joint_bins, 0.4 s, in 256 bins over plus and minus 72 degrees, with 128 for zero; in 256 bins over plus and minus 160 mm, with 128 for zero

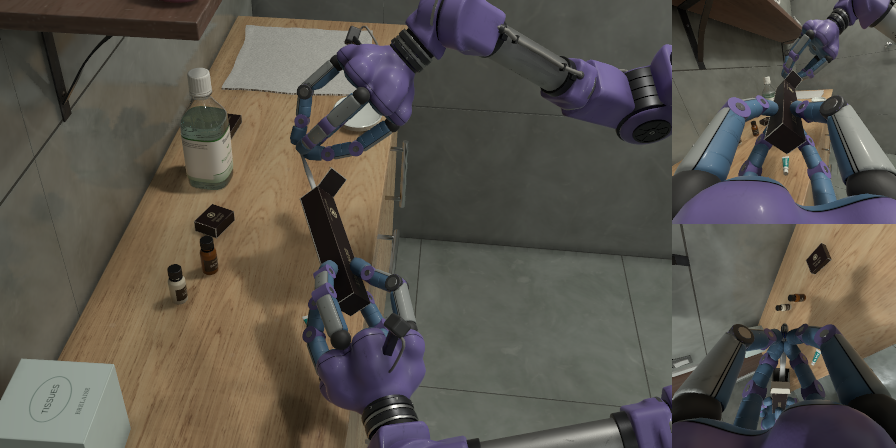R joints 16 22 110 51 -88 -118, 712 -327 218, 76 11 -64, -60 50 -62, 6, tips 0 -17 178, 17 1 177, 2 9 178, -8 -3 178. L joints 37 -7 39 127 -96 51, 700 -88 168, 12 -97 19, -80 1 60, 27, tips 0 25 179, 25 0 180, 0 -21 179, -26 0 179. Camera 815 658 873, -11 -77 -63, -99 15 0

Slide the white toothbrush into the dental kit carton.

127 114 130 119 124 126 0 128 128 128 128 127 129 128 128 128 128 128 128 128 128 128 128 128 128 16 128 128 128 128 128 128 128 128 128 128 128 128
